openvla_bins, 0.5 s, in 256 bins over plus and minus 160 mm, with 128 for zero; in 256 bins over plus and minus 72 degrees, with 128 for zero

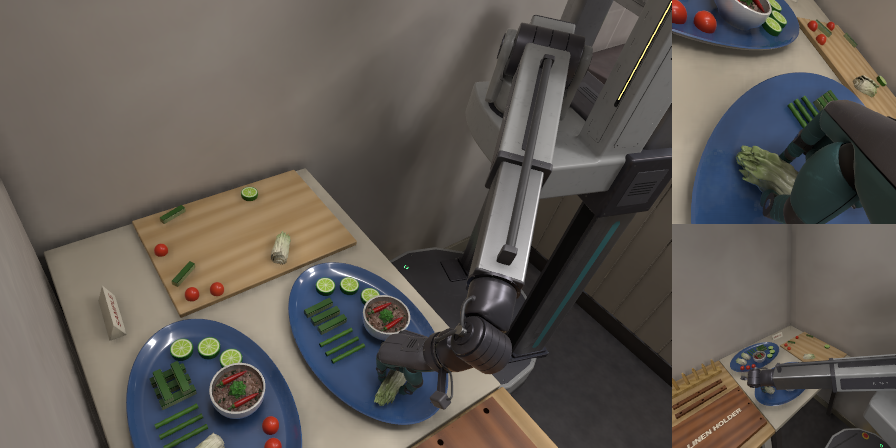R 103 288 938, -7 73 68, -83 -42 36, 10, tips 15 26 122, 15 69 123, 7 32 70, -8 29 64, -17 31 56. Base. Camera 879, 9 -71 -70

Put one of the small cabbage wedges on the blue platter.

127 130 132 128 128 128 30 127 118 130 127 136 129 128 128 128 128 128 129 128 128 128 128 128 128
